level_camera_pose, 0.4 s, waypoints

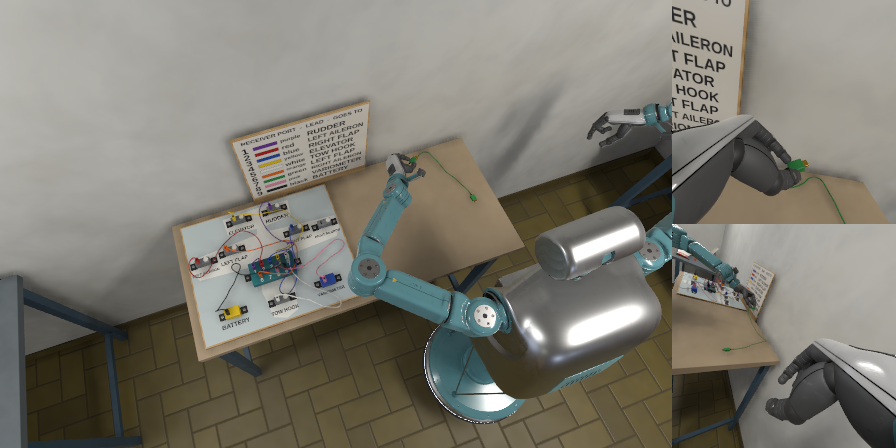R 810 1115 822, -28 95 -14, -85 -18 50, 15, tips 15 26 124, 15 68 126, 7 44 74. L 227 1202 801, 64 58 51, 63 0 -78, 5, tips 17 -33 124, 16 -60 124, 7 -45 65. Base. Camera 1356, -2 90 43, 100 2 0
R702779455472595486415482550015t500500500i500500500m500500500 L557800450564558551563500422005t500500500i500500500m500500500 B500500500

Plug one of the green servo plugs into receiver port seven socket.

Rt500499501 L556800450564557551563500422000t500497499i500504499 B479611501
